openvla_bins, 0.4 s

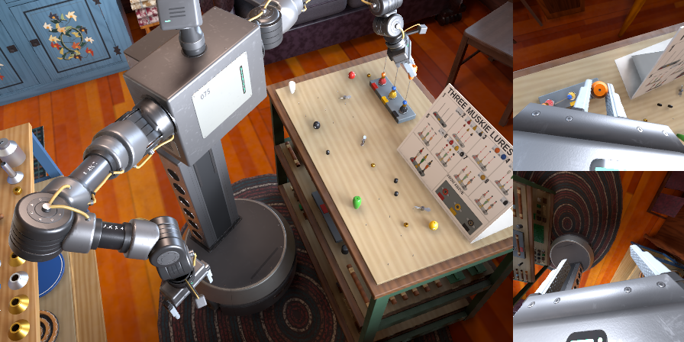R -165 320 1176, 9 60 80, -64 65 -41, 110. L 544 -352 1599, 58 57 58, -21 79 -57, 25. Base. Camera 1355, -9 -60 -80

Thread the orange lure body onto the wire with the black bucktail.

128 128 128 128 128 128 255 129 132 134 128 128 128 51 128 128 128
